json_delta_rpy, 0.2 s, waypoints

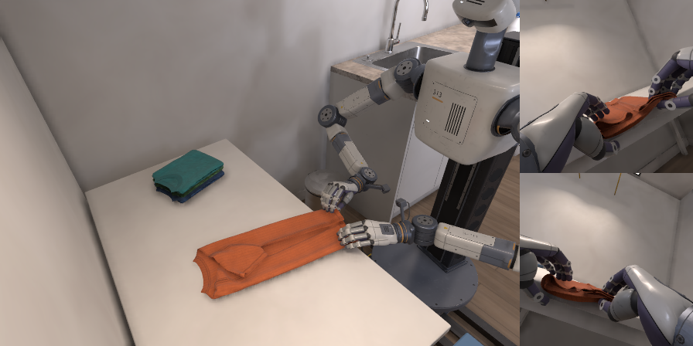R 510 -28 798, 79 41 -45, 50 -1 87, 2, tips 16 40 123, 21 57 125, 4 56 125, -13 53 122, -28 54 110. L 530 85 783, 67 -43 -60, -66 1 -75, 54, tips 15 -13 124, 21 -81 126, 4 -81 125, -12 -81 122, -28 -84 110. Base. Camera 995 636 1567, -27 -76 -59, -92 39 -8

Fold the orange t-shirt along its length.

{"right": {"position": {"x": -6.3, "y": 0.5, "z": 0.0}, "grip": 0.00, "thumb": {"thumb_x": 0.0, "thumb_y": 11.7, "thumb_z": -4.3}, "index": {"index_x": -1.0, "index_y": -9.2, "index_z": -3.1}, "middle": {"middle_x": -0.1, "middle_y": -5.0, "middle_z": -2.0}, "ring": {"ring_x": 0.2, "ring_y": -1.1, "ring_z": -0.4}, "little": {"little_x": 0.1, "little_y": 0.7, "little_z": 0.0}}, "left": {"position": {"x": 1.3, "y": -0.6, "z": 1.7}, "rotation": {"roll": -0.1, "pitch": -1.3, "yaw": 0.0}, "grip": 0.47, "thumb": {"thumb_x": 1.0, "thumb_y": -9.0, "thumb_z": 0.0}, "index": {"index_x": -1.0, "index_y": 4.0, "index_z": 0.0}, "middle": {"middle_x": 0.0, "middle_y": 2.0, "middle_z": 0.0}, "ring": {"ring_x": 0.0, "ring_y": 6.0, "ring_z": 0.0}, "little": {"little_x": 1.0, "little_y": 6.0, "little_z": 0.0}}}
